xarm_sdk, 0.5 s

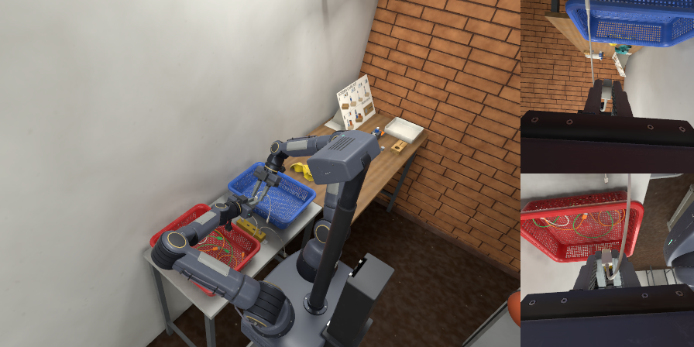R 415 -177 1083, -1 61 -79, -100 -1 0, 30. L 416 -155 1067, 1 -93 -37, 100 1 0, 14. Base. Camera -246 674 2157, 46 -60 -66, -76 -65 6
right.set_servo_cartesian([415.1, -176.8, 1083.2, -179.9, 37.8, -89.3])
right.set_gripper_position(233)
left.set_servo_cartesian([415.7, -154.5, 1067.0, 179.6, 68.2, 89.9])
left.set_gripper_position(110)
base.move(0.0, 0.0, 0.0)

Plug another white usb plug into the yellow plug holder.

right.set_servo_cartesian([415.1, -176.5, 1082.8, -179.9, 37.8, -89.3])
right.set_gripper_position(1)
left.set_servo_cartesian([415.7, -154.5, 1067.0, 179.5, 68.2, 89.9])
left.set_gripper_position(0)
base.move(-0.1, 0.0, 0.0)
